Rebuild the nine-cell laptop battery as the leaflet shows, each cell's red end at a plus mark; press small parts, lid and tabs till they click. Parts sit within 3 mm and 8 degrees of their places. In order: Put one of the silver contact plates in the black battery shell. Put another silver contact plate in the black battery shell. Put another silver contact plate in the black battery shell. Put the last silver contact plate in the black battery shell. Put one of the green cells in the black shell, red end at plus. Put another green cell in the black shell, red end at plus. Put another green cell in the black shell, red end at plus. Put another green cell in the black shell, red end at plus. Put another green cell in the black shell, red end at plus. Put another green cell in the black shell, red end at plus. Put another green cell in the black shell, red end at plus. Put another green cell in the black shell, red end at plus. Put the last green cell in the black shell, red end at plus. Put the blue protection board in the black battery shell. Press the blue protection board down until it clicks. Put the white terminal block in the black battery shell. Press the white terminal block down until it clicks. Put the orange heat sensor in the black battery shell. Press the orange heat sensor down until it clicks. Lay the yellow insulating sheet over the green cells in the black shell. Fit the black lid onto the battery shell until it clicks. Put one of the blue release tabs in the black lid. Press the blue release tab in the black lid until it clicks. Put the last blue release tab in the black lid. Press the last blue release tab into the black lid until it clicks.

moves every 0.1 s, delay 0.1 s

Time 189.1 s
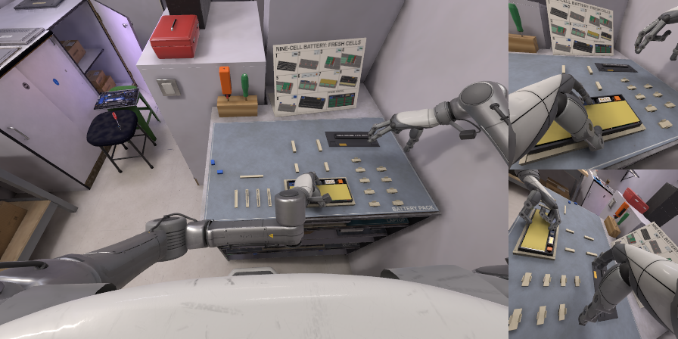C557 R618628360500600500411500545097t509494634i525608636m507607635r489543571e644586265 L560652326568573502506498400032t514483625i516417626m507452568r489453560e442632281

Rt502510500i500491500m500489500 Li500498501
Rt502510500i500491500m500489500 Lt500502501
Rt502510500i500490500m500489500 Li500499501
Rt502511500i500490500m500489500
Rt502511500i500490500m500489500 Lt500502501
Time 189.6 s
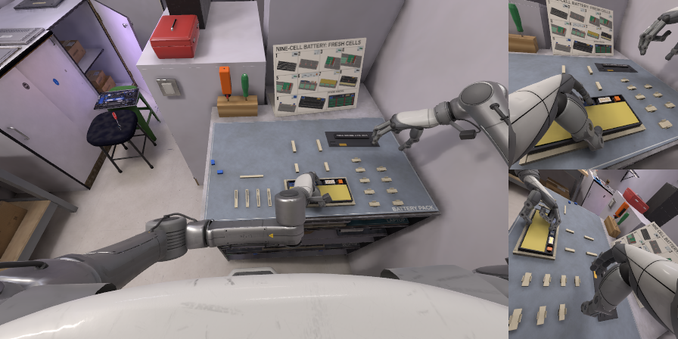C557 R618628360500600500411500545064t512510634i525592636m507589635r489543571e644586265 L560652326568573502506498400033t514483626i517415627m507452568r489453560e442632281

Rt502510501i500489500m500495500 Lt500503501
Rt501508501i500495500m500495500
Rt500502500i500495500m500497500
Ri500499500m500499500
Rt500505498i500494499m500497499 Lt500504501
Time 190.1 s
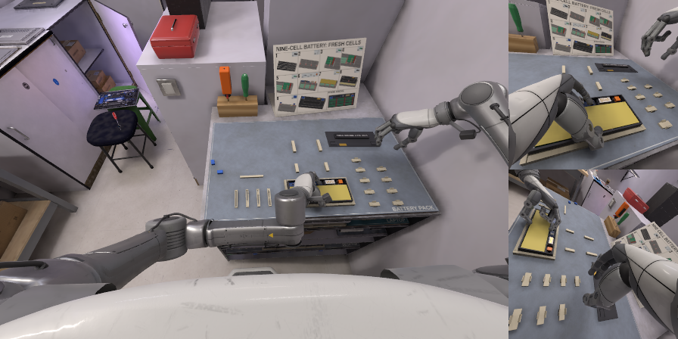C557 R618628360500600500411500545039t514524635i525579636m507578635r489543571e644586265 L560652326568573502506498400033t514483627i516415628m507452568r489453560e442632281

Rt500502500i500498500m500499500 L498495499t499504500
Rt500506499i500496499m500497499 L494482501501503502500e496492514
Rt501511498i500494499m500494499r500500497 L485471505501507505500m500501502r500501502e487483528
Rt500499500i500501500m500501500r500500501 L467469511501513509500t500499500i500499500m500501506r500501505e469472540
Rt499496501m500502501r500500501 L452473516501518513500r500501506e452461547
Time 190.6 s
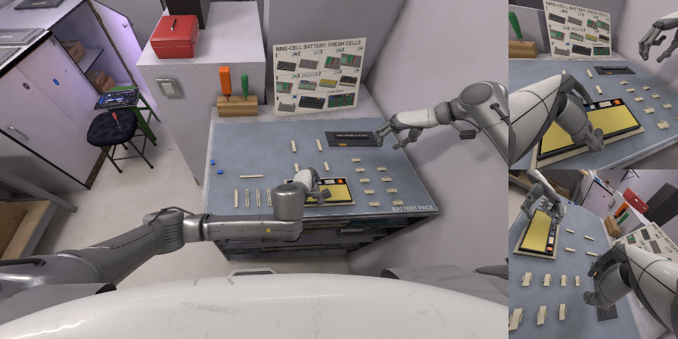C557 R618628360500600500411500545029t515529633i525573635m507574634r489543571e644586265 L557646327566575500501499400037t513487627i516415628m507452568r489454561e439629287

L444478519502521515500i500498500m500500507r500501506e444450547
L442482520503523515500m500500506r500501505e443442543
L442484519505524516500m500500506r500502504e444437536
L442485519506524516500r500501503e448433529
L442486519507524515500e451433520
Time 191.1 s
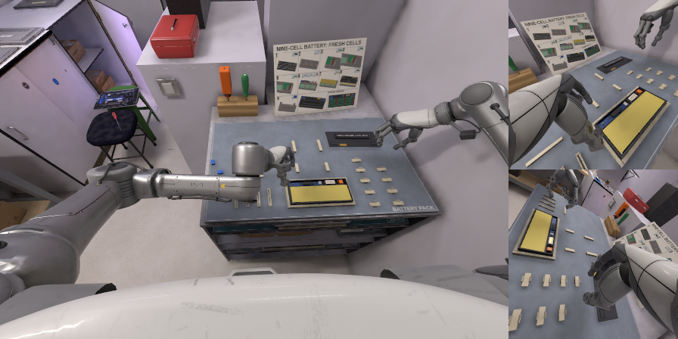C557 R618628360500600500411500545035t514525634i525576635m507576635r489543571e645586264 L528636336540590485464500407036t513485627i516413628m507453578r489456569e411603308

L441487518509524514500e455434512
L440487518510523513500
L441488517510522512500
L445490515509519510500
L451491514508516508500
